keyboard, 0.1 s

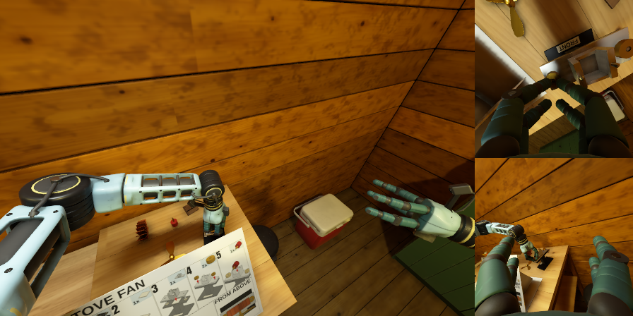R 352 343 275, -76 7 65, 62 37 69, 112, tips 19 -66 131, 19 66 131, -19 66 131, -19 -66 131. L -76 580 327, 0 100 0, 24 0 97, 6, tips 19 11 131, 19 -11 131, -19 -11 131, -19 11 131. Base. Camera 713, 0 62 78, 100 0 0

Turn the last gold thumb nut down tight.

L> a2 s4 e12
